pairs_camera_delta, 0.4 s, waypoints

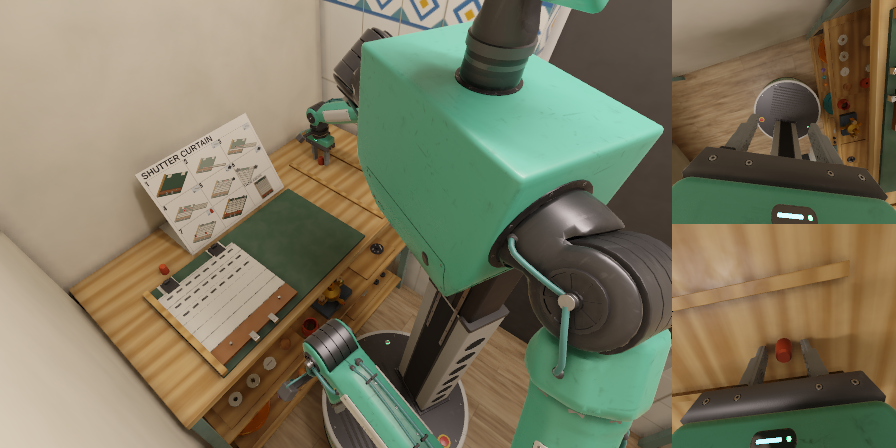R -61 -262 1503, 1 66 75, -77 -48 43, 49. L -10 344 780, 0 66 75, -41 -68 60, 74. Base. Camera 980, 0 -66 -75

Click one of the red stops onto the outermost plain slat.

R: position x=+0 y=+0 z=+0 rotation rx=+0.0 ry=-0.3 rz=-0.4 grip=-41 | L: position x=+0 y=+1 z=-1 rotation rx=+0.3 ry=+0.2 rz=+0.0 | base forward=+0 left=+0 turn_left=+0.0
